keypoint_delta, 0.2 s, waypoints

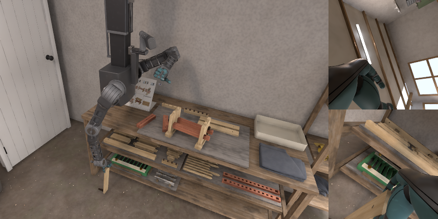R -394 1470 1278, -1 100 0, 35 1 94, 34, tips 15 14 124, 15 81 125, 6 45 62, -10 43 55. L 51 462 1065, 50 0 -87, 76 47 44, 22, tips 16 -21 124, 15 -72 125, 7 -43 74, -10 -40 66. Base. Camera 1811, 5 52 85, 100 -9 0

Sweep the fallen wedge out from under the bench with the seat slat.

R502500498506500515495499487t502521496i502479497 L501499499500501501500501501 B499500500
